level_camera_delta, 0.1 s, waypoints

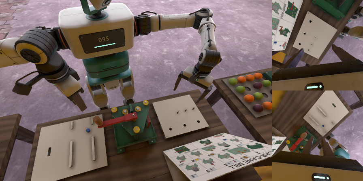R -217 425 237, 0 100 -1, -77 1 64, 36. L 300 570 390, 0 100 0, -79 0 61, 128. Base. Camera 760, 1 81 59, 100 -2 0

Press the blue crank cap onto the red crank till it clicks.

R439537503501476501500 L500500500500500499500 B500500500
